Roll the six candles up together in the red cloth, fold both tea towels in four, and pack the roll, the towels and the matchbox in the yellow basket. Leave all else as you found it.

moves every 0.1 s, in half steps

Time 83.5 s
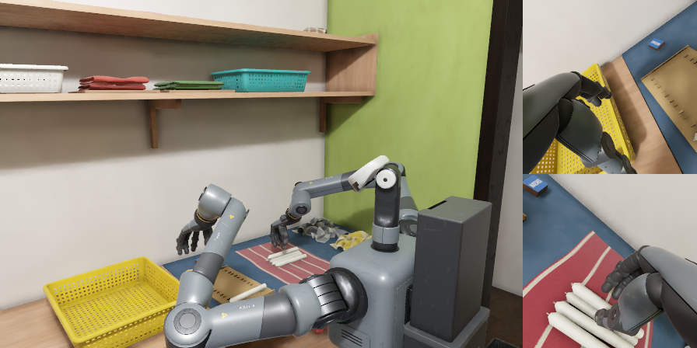C512 R517648607500600500437500577024t517526624i525567625m506567624r486568621e619573583 L455615514500600501570500429096t517513622i529394623m506393625r482393621e466616420

R471500429500498500500
R469502428500498500500e463478489
R470502426500498500500
R472502427500498500500
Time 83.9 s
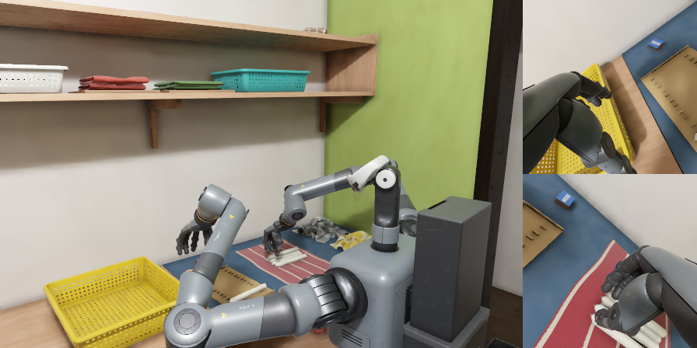C512 R510648591500600500436500576024t517526624i525567625m506567624r486568621e611569581 L455616514500600500570500429096t517513622i529394623m506393625r482393621e466616420

R472502427500498500500
R471502429500496500500
R469502428
R469502428500498500500
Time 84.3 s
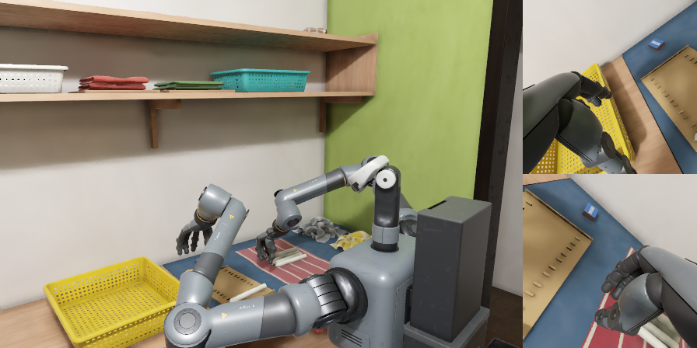C512 R505649577500600500434500575024t517526624i525567625m506567624r486568621e601567578 L455615515500600500570500429096t517513622i529394623m506393625r482393621e466616420

R472500427500498500500e451484477
R472500427500498500500e451484473
R471500429500498500500e449488472
R469502428500498500500
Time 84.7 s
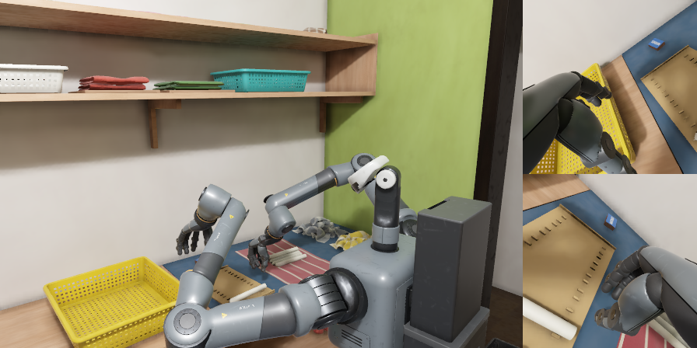C512 R497649559500600500433500574024t517526624i525567625m506567624r486568621e590564573 L455615514500600500570500429096t517513622i529394623m506393625r482393621e466616420

R469502428499496502500
R472504427
R471514432500498500500
R472526439
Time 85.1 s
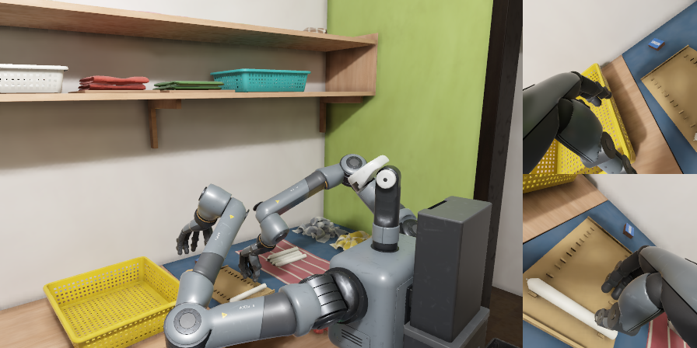C512 R491651544500600501432500573024t517526624i525567625m506567624r486568621e579563567 L455615514500600500570500429096t517513622i529394623m506393625r482393621e466616420

R478532456
R485528473
R492516489
hold
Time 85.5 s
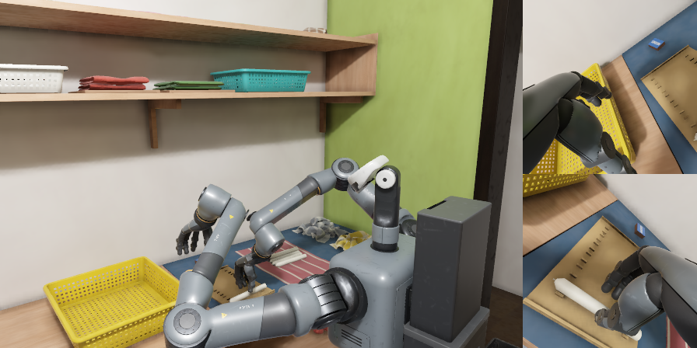C512 R488656539500600501432500573024t517526624i525567625m506567624r486568621e571566563 L455616514500600500570500429096t517513622i529394623m506393625r482393621e466616420

hold
hold
R500502500
R502504501
R502506501
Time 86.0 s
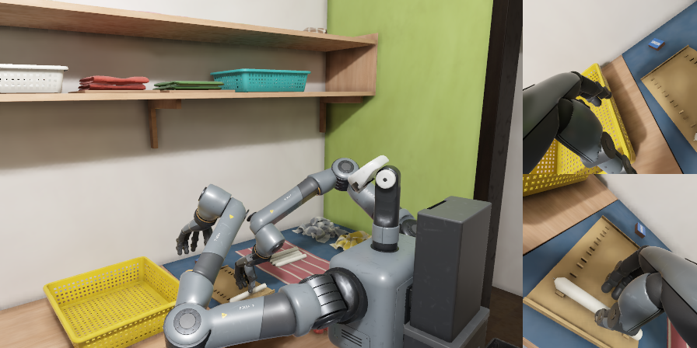C512 R488657539500600500432500573024t517526624i525567625m506567624r486568621e571566563 L455616514501600501570500429096t517513622i529394623m506393625r482393621e466616420

R500508500
R501510498
R500510500
R502510501
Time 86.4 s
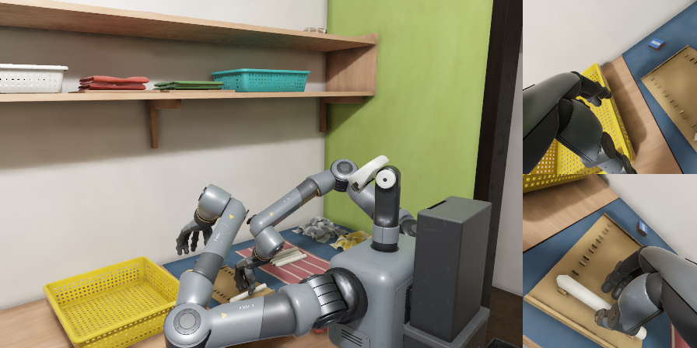C512 R488659539500600500432500573024t517526624i525567625m506567624r486568621e571567563 L455616514501600501570500429096t517513622i529394623m506393625r482393621e466616420

R502510501
R500510500e497498496
R500510500
R500508500
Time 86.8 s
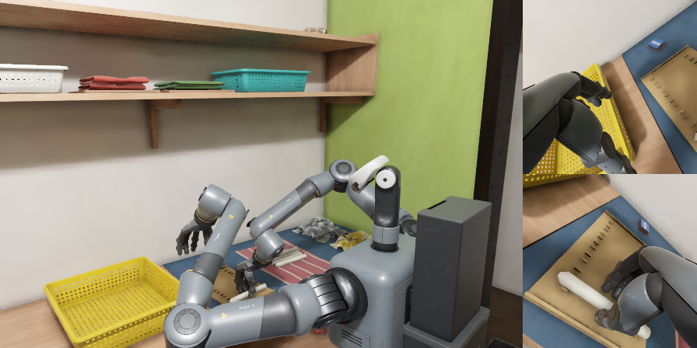C512 R488661539500600500432500573024t517526624i525567625m506567624r486568621e570567562 L455616514501600501570500429096t517513622i529394623m506393625r482393621e466616420

R500506500
R500504500
R500500500
hold
R500500500
Rt500500499
hold
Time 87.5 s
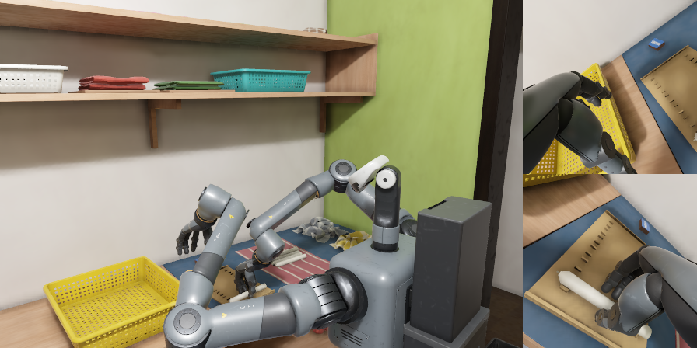C512 R488661539500600500432500573024t517526623i525567625m506567624r486568621e569567562 L455616514500600501570500429096t517513622i529394623m506393625r482393621e466616420

hold
R501500498499498502500t500504500i499493499m500496500r500495500
R502502496t500503500
Rt500503500i499494499m500496500r500495500
Rt500503500i500495500m500495500r500495500
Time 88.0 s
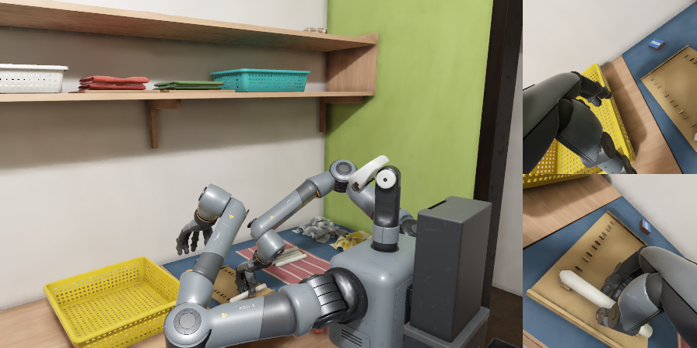C512 R488661538499600500431500572017t517529623i525561624m506563624r486563621e570567563 L455615514500600501570500429096t517513622i529394623m506393625r482393621e466616420

Rt500498500i500501500r500495500
Rm500495500r500495500
Rt500502500i500498499m500501500r500495500
Rt500508499i500495499m500500499r500499500
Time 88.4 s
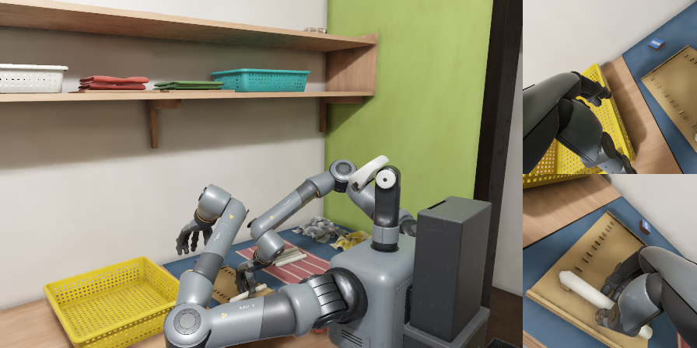C512 R488661538499600500431500572017t517527623i525561624m506560625r486558622e570567563 L455616515501600501570500429096t517513622i529394623m506393625r482393621e466616420

Rt501512498i499493499m500499499r500498499
Rr500496498
Ri499493498m500497499
hold
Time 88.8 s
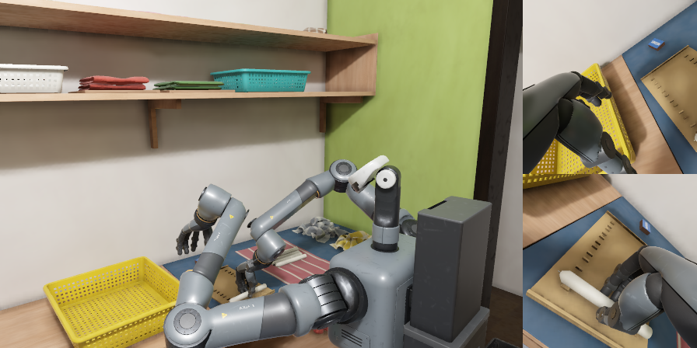C512 R488661538499600500431500572014t517529623i525559625m506560624r486559621e570567563 L455616514500600501570500429096t517513622i529394623m506393625r482393621e466616420

Rr500497499
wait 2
R503496499
R503490499
R500480500
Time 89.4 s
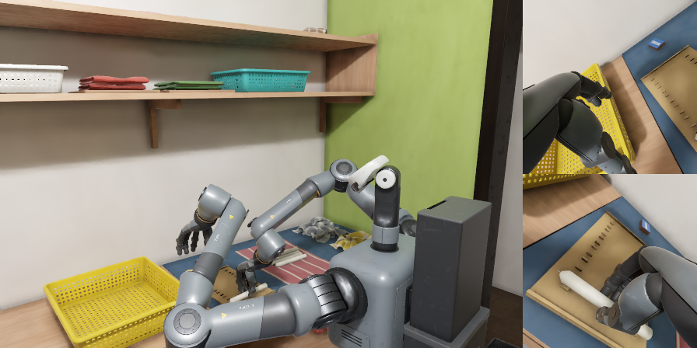C512 R488661538499600500431500572014t517529624i525559625m506560624r486558621e570567563 L455616515501600501570500429096t517513622i529394623m506393625r482393621e466616420

R500474500
R500472500
R500474500
R500480500
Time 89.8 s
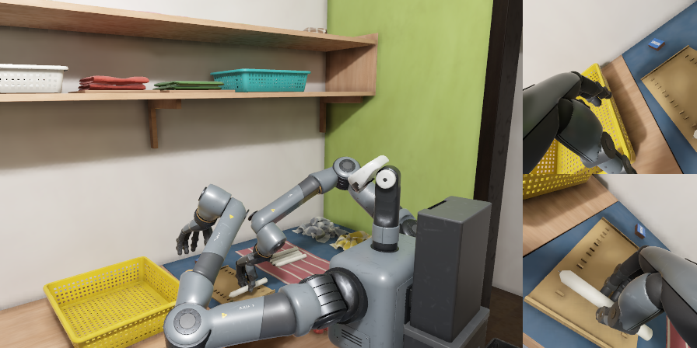C512 R488655538499600500431500572014t517529624i525559625m506559624r486558621e573565563 L455615515500600501570500429096t517513622i529394623m506393625r482393621e466616420

R499484502
hold
R500496500
hold
hold
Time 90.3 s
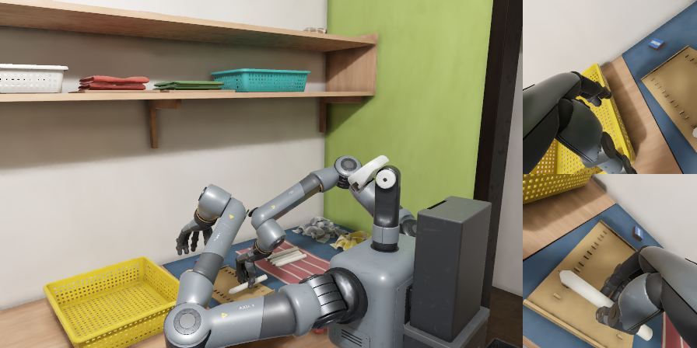C512 R488653538499600500431500572014t517529624i525559625m506559624r486558621e573564563 L455616515501600501570500429096t517513622i529394623m506393625r482393621e466616420

R511498513
R524494527
R536490543500502500500
R545488555500504500500
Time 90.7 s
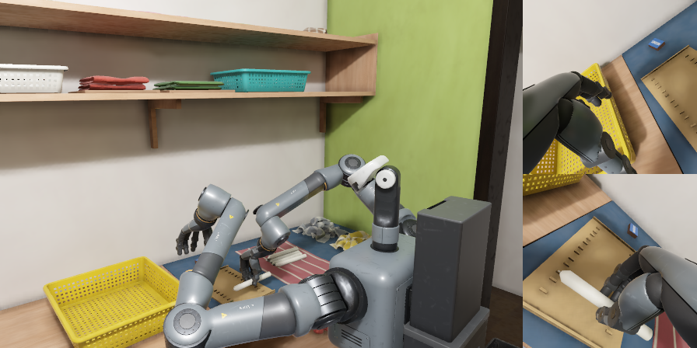C512 R492652542499600500431500572014t517529624i525559625m506559624r486558621e579563567 L455616514501600501570500429096t517513622i529394623m506393625r482393621e466616420

R549490561
R550494562501504498500e562494528
R549498561e561496522
R548500563500504500500e563502523
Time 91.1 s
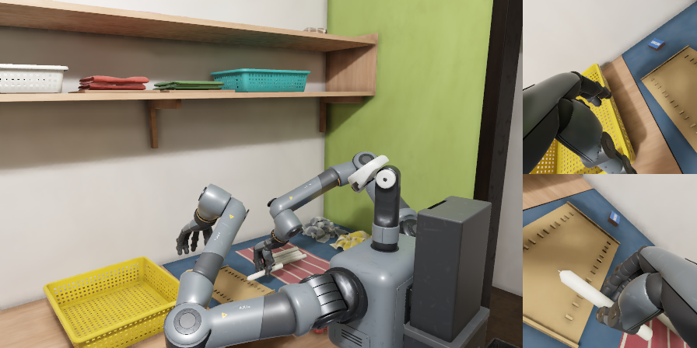C512 R502650556499600500433500574014t517529624i525559625m506559624r486558621e593562573 L455615515501600501570500429096t517513622i529394623m506393625r482393621e466616420

R548502563500506500500
R549502561
R549502561499504497500
R550502562499506497500
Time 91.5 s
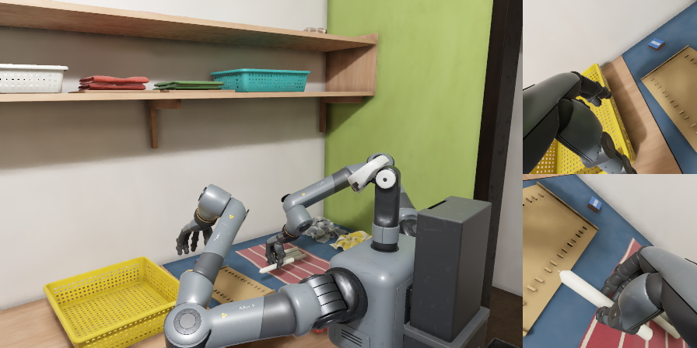C512 R514651571500600500436500577014t517529624i525559625m506559624r486558621e607565578 L455616515501600501570500429096t517513622i529394623m506393625r482393621e466616420

R549502561
R548502563500504500500e562514507
R549504561500504500500
R550510559503504499500
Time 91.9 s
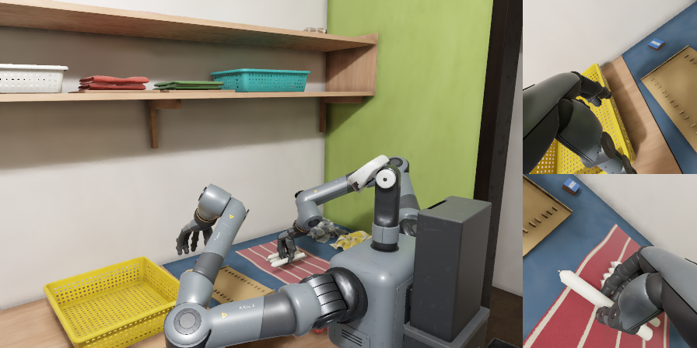C512 R525651584500600499438500579014t517529624i525559625m506559624r486558621e622568580 L455615515501600501570500429096t517513622i529394623m506393625r482393621e466616420

R548524554501504498500
R544536545
R533538532
R522530519
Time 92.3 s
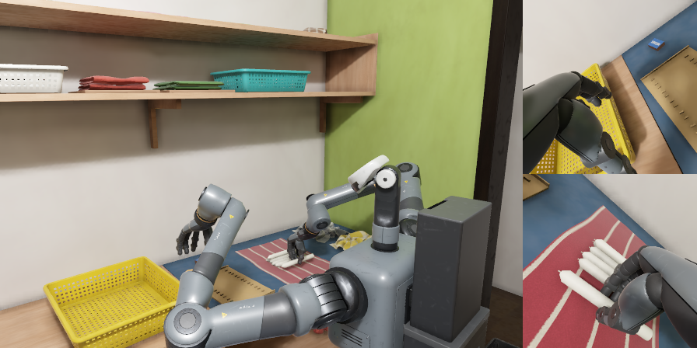C512 R534658594500600500439500580014t517529624i525559625m506559624r486558621e631574581 L455616515501600501570500429096t517513622i529394623m506393625r482393621e466616420

R511518508t500511497i499493498m500499500r500499500
hold
hold
hold
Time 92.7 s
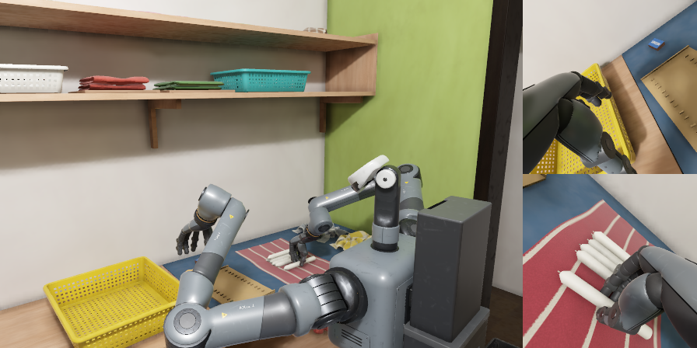C512 R536660595500600500440500580014t516529623i525559625m506560625r486559622e632575581 L455616515500600501570500429096t517513622i529394623m506393625r482393621e466616420

Rm500498499r500497499
hold
R500500500
R500502500
R499504502
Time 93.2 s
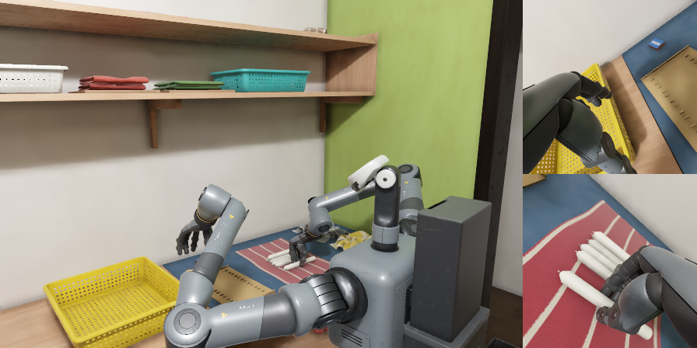C512 R535661595500600500440500580014t516529623i525559625m506560624r486558622e632575581 L455616515500600501570500429096t517513622i529394623m506393625r482393621e466616420

R499506502
R499506502
R498506504
R498504504
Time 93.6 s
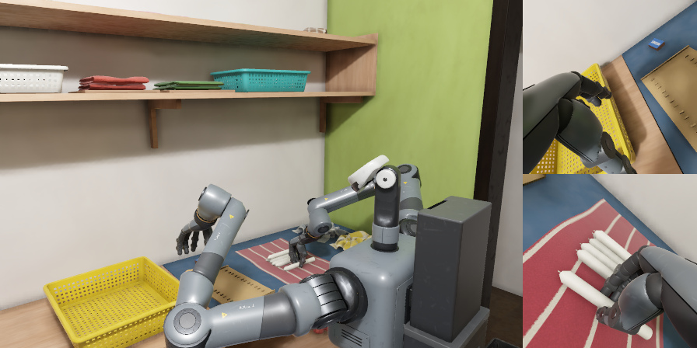C512 R535662596500600500440500580014t516529623i525559625m506560624r486558622e631575582 L455616515500600501570500429096t517513622i529394623m506393625r482393621e466616420

R499502502
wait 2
Rt501505499i500496499m500499500r500499500
Rt500501500i500499500m500499500r500499500
Rt500499500i500501500m500501500r500501500
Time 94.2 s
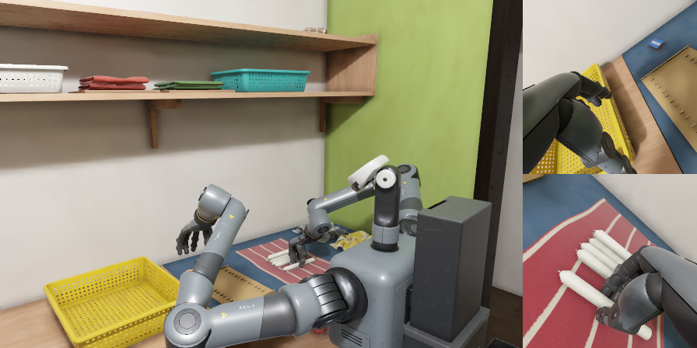C512 R535662596500600500440500580015t517529624i525559625m506560625r486559622e630575582 L455616515500600501570500429096t517513622i529394623m506393625r482393621e466616420

Rt500499500i500502500m500502500r500502500
Rt500498500i500502500m500503500r500503500
Rt500497500i500503500m500503500r500503500
Rt500496500i501507500m500506500r499508499
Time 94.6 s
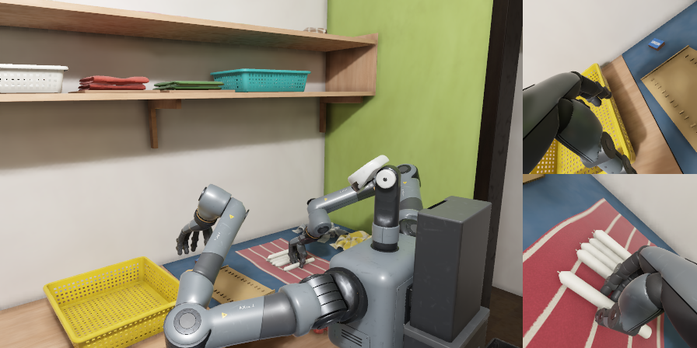C512 R535662596500600500440500580019t517527624i525561625m506562625r486561622e630575582 L455616515500600501570500429096t517513622i529394623m506393625r482393621e466616420

Rt500499500
Rt500501500i500504500
Rr500501500
hold
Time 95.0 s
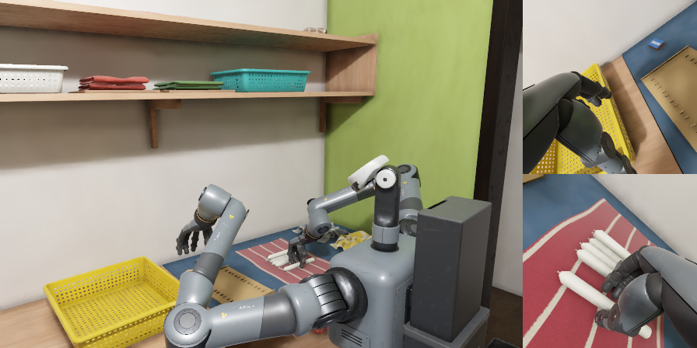C512 R535662596500600500440500580026t517525624i525568625m506567625r486568621e630575582 L455616515500600501570500429096t517513622i529394623m506393625r482393621e466616420

hold
hold
hold
hold
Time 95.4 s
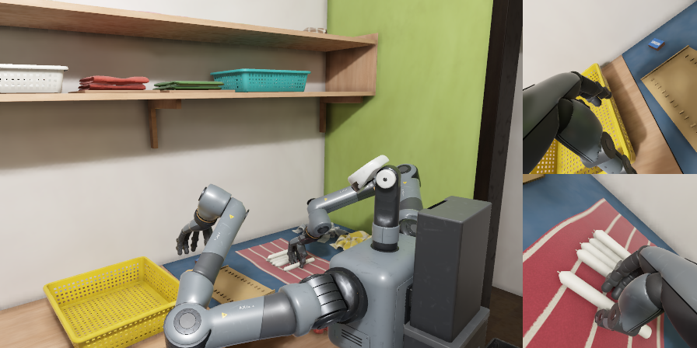C512 R535662596500600500440500580026t517526624i525568625m506568625r486568621e630575582 L455616515500600501570500429096t517513622i529394623m506393625r482393621e466616420

hold
hold
hold
R500494500t500501500i500499500m500499500 L513504509500502500500t500495501i499505501m500506500r501506500
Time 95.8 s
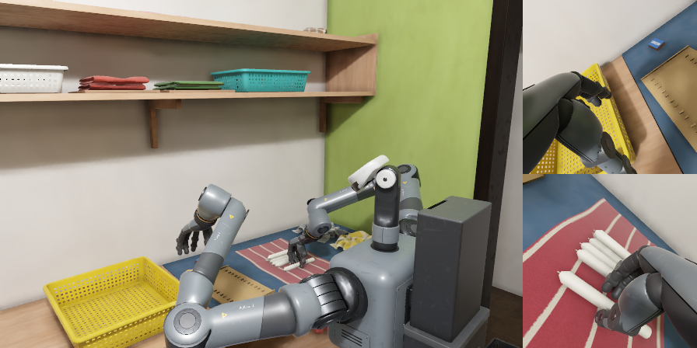C512 R535662596500600500440500580026t517526624i525568625m506568625r486568621e630575582 L455616515500600501570500429096t517513622i529394623m506393625r482393621e466616420

R502486501 L526510519500506500500t500489502i499511501m500511500r501511500
R502478501501500503500 L543514530500508500500t500489501i499511501m500512500r501512500
R504472500e515492490 L554518539500510500500t500488500i499512500m500512500r501512500
R509472500 L557520541499512502500t500489500i499512500m500512500r501512500
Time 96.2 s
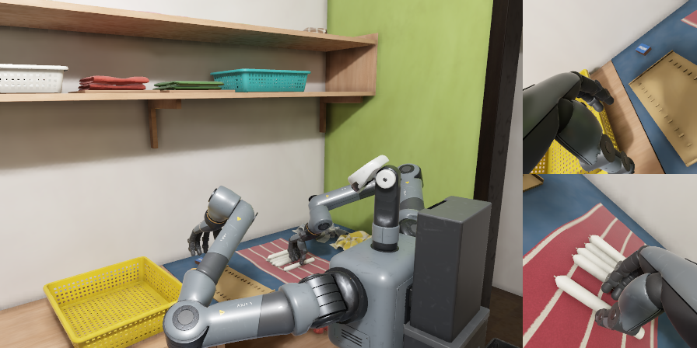C512 R535658596499600500440499580024t517526624i525567625m506567625r486568621e633574581 L463619521500600500566500425076t517500624i528408625m506407625r483407621e465618425

R513474501 L557522541500512500500t500488500i499511500m500512500r501512500
R521480500500498500500 L557522541500512500500t500486500i499511500m500512500r501512500
R524486502 L557524542500512500500t500488500i499512500m500512500r501512500
R529494505e540526494 L557524541500512500500t500490500i499511500m500511500r501511500
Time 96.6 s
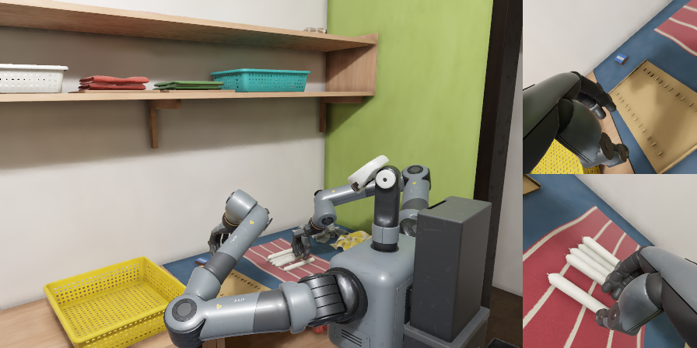C512 R539653597499600500439499579024t517526624i525567625m506567625r486568621e640575579 L476624530500600500559500419045t517484624i526423625m506422625r485423621e463620435

R532500504499498497500 L557526541501512498500t500493500i499506500m500505500r500505500
R532500504 L556528540503512499500t500498500i500503500m500504500r500503500
R530500503500498500500 L556528540502512501500t500501500m500501500
R529500502 L556528540500512500500t500496499i500504499m500503499
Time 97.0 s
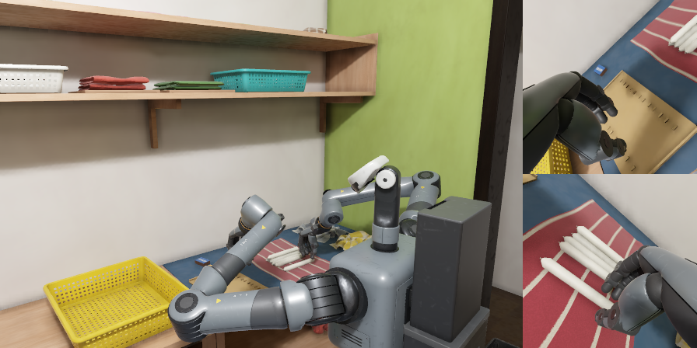C512 R546653597500600500438500578024t517526624i525567625m506567625r486568621e648581576 L488630539500600500551500414033t517479624i526429625m506429625r485429621e463623445

R529500505500498500500 L556528540500512500500t500498500i500500499m500501500
R531500506 L555528542501512498500t500496500i500502500m500501500
R530500503500498500500 L556528540501512498500t499500500i500498500m500499500
R530500503 L556528540500514500500t500501500
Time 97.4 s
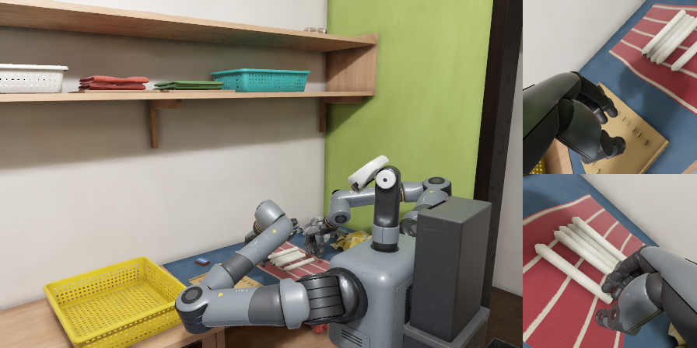C512 R553653598499600500437499577024t517526624i525567625m506567625r486568621e656586573 L501636548500600500543500410029t517476623i526431624m506430624r485429621e464626456

R530502503500498500500 L554528539500514500500t500501500
R530504503 L554528539502512501500
R529506502 L556528540503512499500
R530508500500498500500 L554530539501510498500
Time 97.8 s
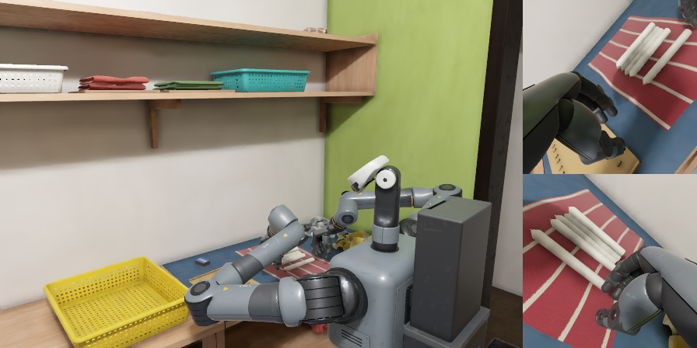C512 R559654599499600500436499577024t517526624i525567625m506567625r486568621e663591568 L513642557500600500534500406031t517477623i526429624m506429624r485429621e468628467

R528512499 L550536537500508500500
R524516497 L543546533500506500500e517512532
R521518495 L537552527e514512524
R516516495 L528546520e514518517
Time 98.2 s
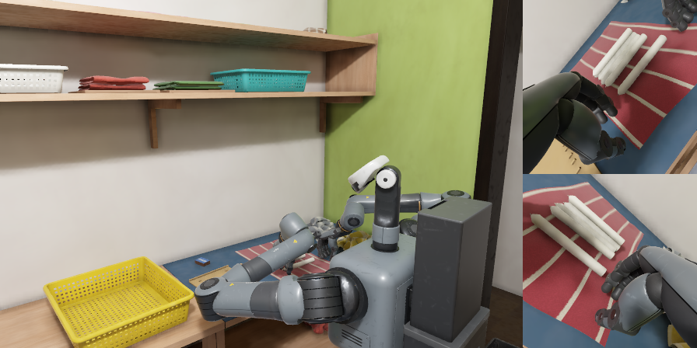C512 R565657598499600501435499576024t517526624i525567625m506567625r486568621e668595564 L523652564500600499530499405031t517477623i526429624m506429624r485429621e472630475

R512512495 L518534512e510518510
R506506497 L509518505e504510502
L502506501
hold
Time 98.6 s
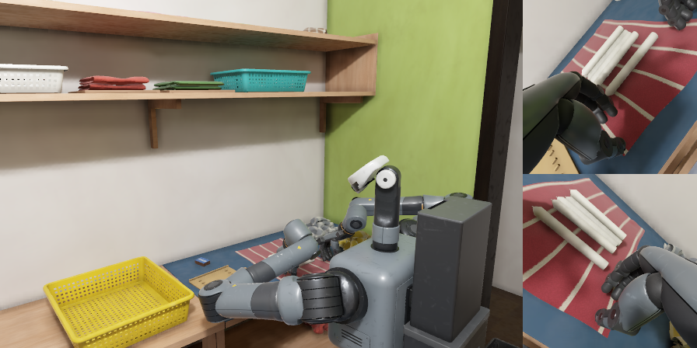C512 R566659598499600500435499576024t517526624i525567625m506567625r486568621e670596562 L525657566500600500530500405031t517477623i526429624m506429624r485429621e473633477

hold
Rt500498500i500502500m500502500r500501500
R500500500t500496500i500504500m500504500r500503500 L500500500
R500502500t500497500 L499504502
R500504500 L499508502
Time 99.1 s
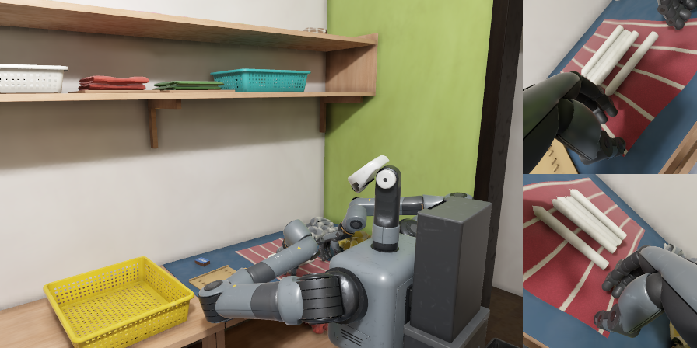C512 R566659598499600500435499576030t517523624i526570625m506570625r485570621e670596562 L525658566500600500530500405031t517477623i526429624m506429624r485429621e473633477

R500506500 L499508502
R500506500498500499500 L499508502
R500506500 L501510503
R500506500 L501510503
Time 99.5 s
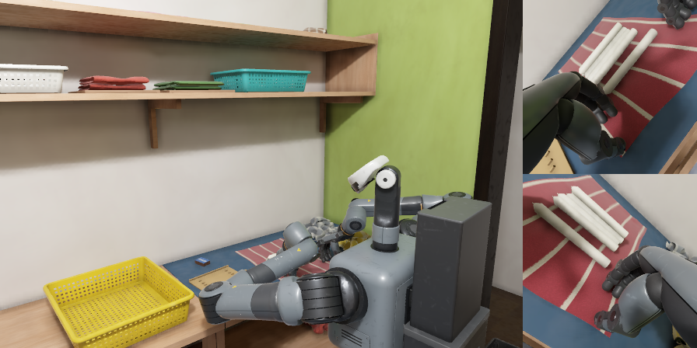C512 R567660598500600500435500576031t517523624i526571625m506571625r485571621e669596563 L525660567500600500530500405031t517477623i526429624m506429624r485429621e474634477

R500506500 L499510502
R501506498 L500510500
R501506498 L499508502
R500504500 L499506502
